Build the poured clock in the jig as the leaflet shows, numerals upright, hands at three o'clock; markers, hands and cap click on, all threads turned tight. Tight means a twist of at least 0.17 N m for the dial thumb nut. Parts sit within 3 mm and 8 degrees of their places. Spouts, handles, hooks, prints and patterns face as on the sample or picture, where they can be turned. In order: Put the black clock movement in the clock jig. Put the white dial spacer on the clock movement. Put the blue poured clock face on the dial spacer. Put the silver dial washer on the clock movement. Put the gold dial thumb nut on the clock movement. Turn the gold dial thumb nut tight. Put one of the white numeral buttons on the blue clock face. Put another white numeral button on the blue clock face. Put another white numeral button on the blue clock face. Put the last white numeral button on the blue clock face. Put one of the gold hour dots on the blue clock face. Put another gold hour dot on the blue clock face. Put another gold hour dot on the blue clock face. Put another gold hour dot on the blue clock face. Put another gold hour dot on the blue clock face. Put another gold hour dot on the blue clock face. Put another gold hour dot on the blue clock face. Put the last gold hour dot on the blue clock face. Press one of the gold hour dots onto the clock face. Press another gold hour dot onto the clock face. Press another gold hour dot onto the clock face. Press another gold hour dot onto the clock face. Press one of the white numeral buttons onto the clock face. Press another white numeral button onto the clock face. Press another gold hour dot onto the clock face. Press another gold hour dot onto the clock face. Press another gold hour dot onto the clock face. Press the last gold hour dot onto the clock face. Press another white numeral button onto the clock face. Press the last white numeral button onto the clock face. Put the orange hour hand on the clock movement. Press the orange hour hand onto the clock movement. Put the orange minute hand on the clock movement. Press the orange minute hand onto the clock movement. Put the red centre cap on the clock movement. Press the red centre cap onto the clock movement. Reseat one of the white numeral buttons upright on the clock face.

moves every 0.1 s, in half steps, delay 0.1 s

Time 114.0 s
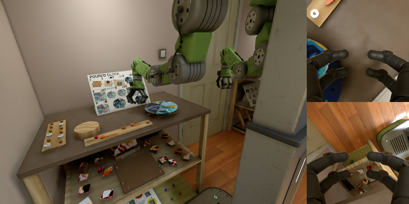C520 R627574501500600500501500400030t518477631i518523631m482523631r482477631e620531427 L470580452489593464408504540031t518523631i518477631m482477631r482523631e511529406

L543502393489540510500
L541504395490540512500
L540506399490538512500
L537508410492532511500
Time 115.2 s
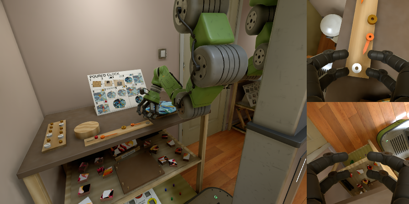C520 R627574502500600500501500400030t518477631i518523631m482523631r482477631e620531427 L484584415458585468440500580031t518523631i518477631m482477631r482523631e533548363

L501522496498500500500
L500526498
L500524498e501504496
L500522498e501502494
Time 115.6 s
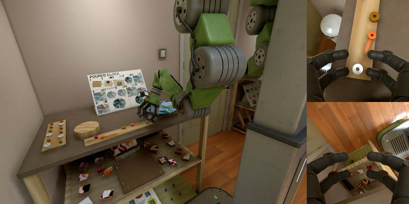C520 R627574501500600500501500400030t518477631i518523631m482523631r482477631e620531427 L484588415458585467439501580031t518523631i518477631m482477631r482523631e533549363

L502520498e501502496
hold
L502506498
Lt500495500i500505500m500505501r500495501
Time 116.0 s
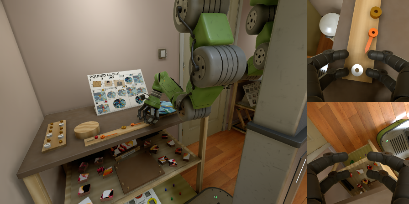C520 R627574501500600500501500400030t518477631i518523631m482523631r482477631e620531427 L484591415458585468439500580031t518523631i518477631m482477630r482522630e533549362

L502506498500500500500t500490500m500506501
Li500505500m500505501
Lt500497499i500505500m500505500r500495500
Lt500499499i500505500m500505500r500495500
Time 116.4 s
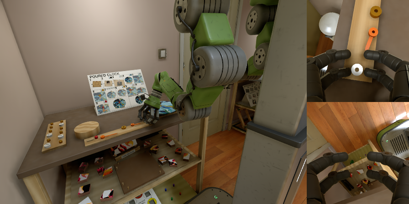C520 R627574501500600500501500400030t518477631i518523631m482523631r482477631e620531427 L484591415458585468439500580018t518515631i518481631m482481630r482519630e533549362

Lt500499500
L499504496t500502500i500501499m500501500r500499500
Lt500500499i500503498m500504499r500496499
Lt500500498i500504497m500504498r500496498
hold
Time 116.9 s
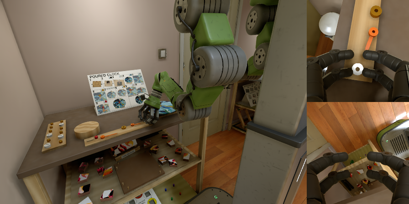C520 R627574501500600500501500400030t518477631i518523631m482523631r482477631e620531427 L484591415458585468439500580014t518515630i518486630m482484630r482516630e533549362

Li500502499
hold
hold
hold
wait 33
